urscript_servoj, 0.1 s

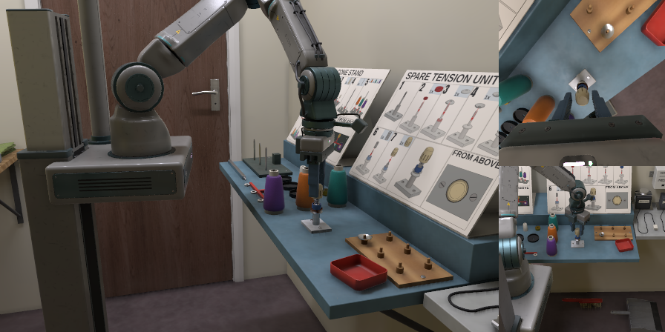R joints -17 47 -52 118 56 45 136, 462 -181 91, 0 0 -100, -47 -88 0, 38. Torso joints 557. Base. Camera 255 -1034 365, 7 97 -25, 100 -7 -1
servoj([-0.2883, 0.8206, -0.9147, 2.0581, 0.9731, 0.7810, 2.3804])
rq_move(166)
set_torso([0.557])
set_base([0.000, 0.000, 0.0000])

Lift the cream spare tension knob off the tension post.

servoj([-0.3023, 0.8322, -0.9347, 2.0599, 0.9923, 0.7940, 2.4797])
set_base([0.000, 0.000, 0.0004])
